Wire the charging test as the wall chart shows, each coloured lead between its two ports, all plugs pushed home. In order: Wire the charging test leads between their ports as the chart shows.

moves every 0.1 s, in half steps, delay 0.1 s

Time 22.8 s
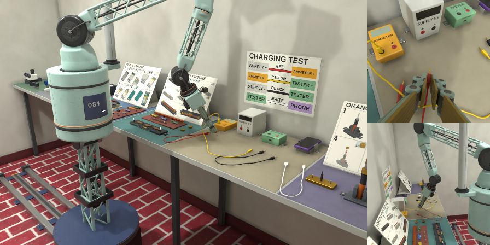C520 R537646645548586517524506403010e520457629

R584494506508452499500
R582500510500448498500
R583506514493448497500
R576512521489454496500
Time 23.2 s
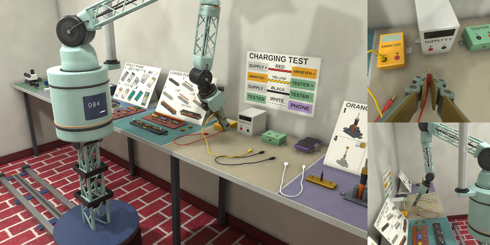C520 R554646648539586533557506418010e518455620

R565516527489464496500
R545516528493480495500
R528512522
R514504512499500496500
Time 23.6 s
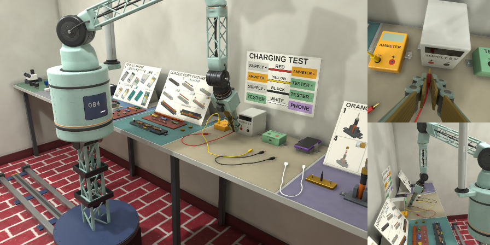C520 R564649653534587535571501429010e520458625

hold
hold
hold
R500502500
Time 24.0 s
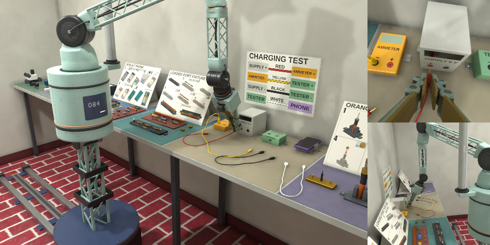C520 R565649653535587535571500429010e520458625

R503502504
R505500507
R507500507
R507500507
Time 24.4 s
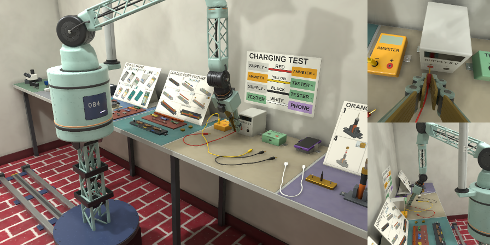C520 R566649655535587535571500429010e520459626

R507500507
R507500507
R507500507
R507500507
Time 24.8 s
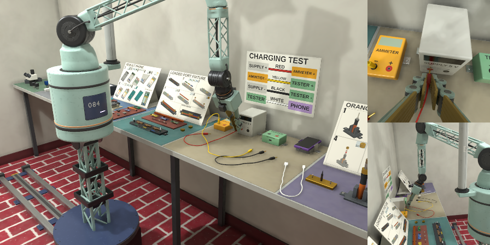C520 R567649656535587535571500429010e520459628

R509500509
R512500510
R510500511
R510500511
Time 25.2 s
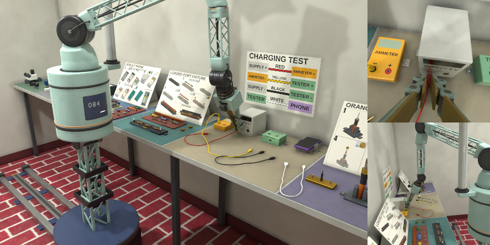C520 R568649657534587534571500429010e520459629

R512500512
R514500512
R512502512
hold
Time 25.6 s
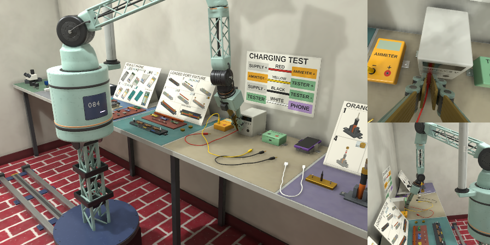C520 R569649658534588534571500429010e520459630

hold
R505500503
R502500500502498498510
R500500500502500498509
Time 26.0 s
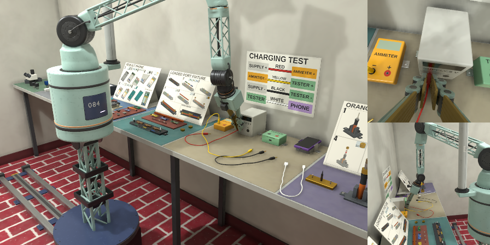C520 R569649658534587535571500430010e520459630

hold
hold
hold
R493488495
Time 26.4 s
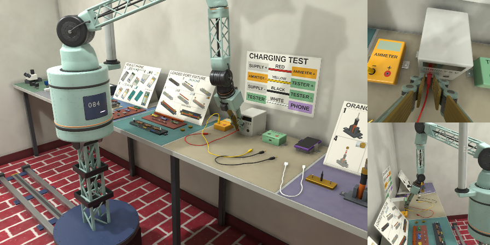C520 R569649658535587535571500429019e520459630

R486474490
R472456486502510502500
R458450488507520503500
R443452497511536504500
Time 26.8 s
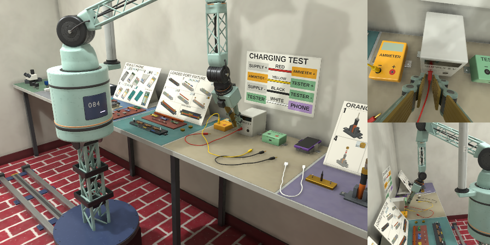C520 R563641656537587534565502424019e517451628

R436462506513548506505
R435474514509552507500
R438482516505550505500
R438488516501546504500
